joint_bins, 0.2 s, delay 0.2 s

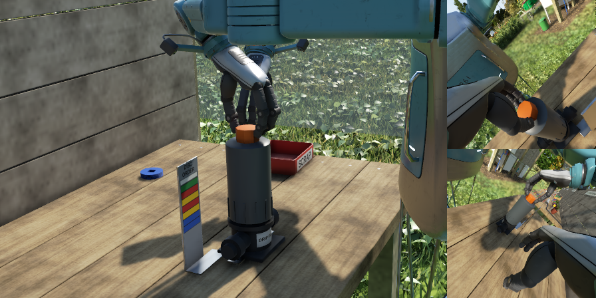R joints 80 71 -83 111 106 -54 -44, 423 -254 175, 0 0 -100, 26 97 0, 69, tips 15 5 125, 21 88 126, 4 89 125. L joints 97 -7 -94 60 117 -114 -135, 410 -5 226, 0 0 -100, 90 -44 0, 33, tips 15 -23 124, 22 -71 125, 4 -70 124. Torso joints 321. Base. Camera 262 1017 509, 18 -94 -30, -98 -17 -5

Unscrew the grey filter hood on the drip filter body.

128 128 128 128 128 128 127 185 128 128 128 128 128 128 128 128 128 125 153 134 150 142 167 196 48 128 128 128 128 128 128 128 128 128 128 128 128 128
